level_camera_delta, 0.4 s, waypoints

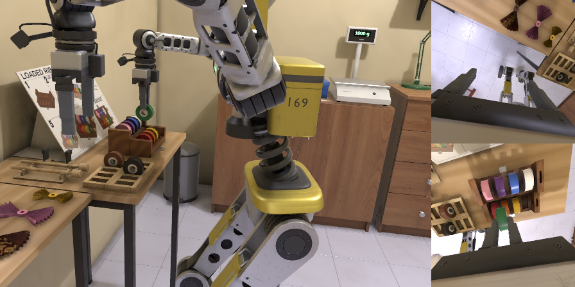R -218 295 1263, 0 100 -1, 14 1 99, 20. L -232 189 671, 0 100 0, -4 0 100, 110. Base. Camera 458, 2 31 95, 100 -6 0

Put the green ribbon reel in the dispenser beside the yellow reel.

R517524574501500500480 L500500500500500500500 B500500500
